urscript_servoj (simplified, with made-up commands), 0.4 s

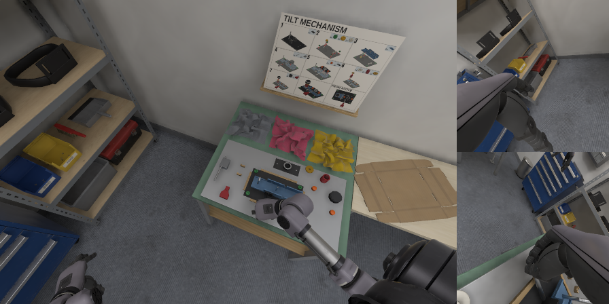R joints -29 11 116 31 -60 -66, 283 -272 809, 15 -21 -97, 51 85 -11, 3, tips 15 37 125, 21 49 122, 5 60 126, -12 43 56, -28 40 50. L joints -5 14 106 11 -63 4, 456 338 889, 0 0 -100, -100 0 0, 96, tips 15 12 123, 26 -105 124, 5 -106 125, -16 -106 122, -40 -102 103. Torso joints 571. Base. Head -36 60. Camera 214 -39 1668, 41 -29 -87, -58 -81 0
right: servoj([-0.4995, 0.1914, 2.0177, 0.5349, -1.0493, -1.1491])
right: rq_move(248)
right: set_thumb([0.015, 0.037, 0.125])
right: set_index([0.021, 0.049, 0.122])
right: set_middle([0.005, 0.060, 0.126])
right: set_ring([-0.012, 0.043, 0.056])
right: set_little([-0.028, 0.040, 0.050])
left: servoj([-0.0947, 0.2375, 1.8429, 0.1968, -1.0960, 0.0711])
left: rq_move(0)
left: set_thumb([0.015, 0.012, 0.123])
left: set_index([0.026, -0.105, 0.124])
left: set_middle([0.005, -0.106, 0.125])
left: set_ring([-0.016, -0.106, 0.122])
left: set_little([-0.040, -0.102, 0.103])
set_torso([0.571])
set_base([0.000, 0.000, 0.0000])
set_head([-0.6200, 1.0487])

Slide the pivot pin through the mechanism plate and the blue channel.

right: servoj([-0.5038, 0.1808, 2.0215, 0.5269, -1.0507, -1.1531])
right: rq_move(255)
right: set_thumb([0.015, 0.044, 0.122])
right: set_index([0.021, 0.053, 0.123])
right: set_middle([0.005, 0.051, 0.122])
right: set_little([-0.027, 0.040, 0.051])
set_base([0.000, 0.000, 0.0001])
set_head([-0.6184, 1.0490])
